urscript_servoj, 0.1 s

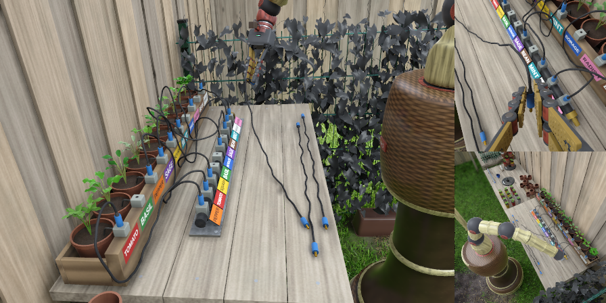R joints 41 24 52 53 38 67 54, 608 -293 208, 25 53 -81, 90 -43 0, 12. Torso joints 312. Base. Camera 524 1026 579, 13 -88 -45, -99 -11 -7
servoj([0.7148, 0.4155, 0.9074, 0.9224, 0.6582, 1.1704, 0.9455])
rq_move(232)
set_torso([0.312])
set_base([0.000, 0.000, 0.0000])

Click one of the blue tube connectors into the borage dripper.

servoj([0.7028, 0.4632, 0.9003, 0.8985, 0.9284, 1.2070, 0.9460])
rq_move(255)
set_base([0.000, 0.000, -0.0004])
